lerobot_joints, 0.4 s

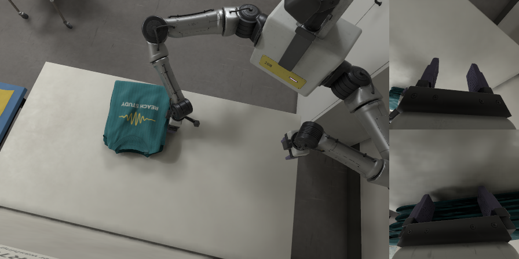R joints 94 47 -124 111 67 -70 132, 478 -292 22, 13 -24 -96, 87 49 0, 92. L joints 99 56 -97 141 94 -87 40, 332 204 200, 0 0 -100, 71 70 0, 60. Torso joints 278. Base. Camera 787 30 1138, -29 -18 -94, -60 80 3
{"right_j1.pos": 93.8, "right_j2.pos": 47.3, "right_j3.pos": -124.3, "right_j4.pos": 111.3, "right_j5.pos": 66.5, "right_j6.pos": -70.1, "right_j7.pos": 132.2, "right_grip.pos": 98, "left_j1.pos": 99.2, "left_j2.pos": 55.5, "left_j3.pos": -96.7, "left_j4.pos": 141.3, "left_j5.pos": 93.9, "left_j6.pos": -86.6, "left_j7.pos": 40.0, "left_grip.pos": 64, "t1.pos": 278.2, "forward.pos": 0.0, "left.pos": 0.0, "turn_left.pos": 0.0}

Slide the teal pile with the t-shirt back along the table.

{"right_j1.pos": 94.0, "right_j2.pos": 49.9, "right_j3.pos": -124.1, "right_j4.pos": 107.8, "right_j5.pos": 67.4, "right_j6.pos": -68.6, "right_j7.pos": 126.3, "right_grip.pos": 98, "left_j1.pos": 99.2, "left_j2.pos": 55.5, "left_j3.pos": -96.7, "left_j4.pos": 141.3, "left_j5.pos": 93.9, "left_j6.pos": -86.6, "left_j7.pos": 40.0, "left_grip.pos": 64, "t1.pos": 278.1, "forward.pos": 0.0, "left.pos": 0.2, "turn_left.pos": 0.0}
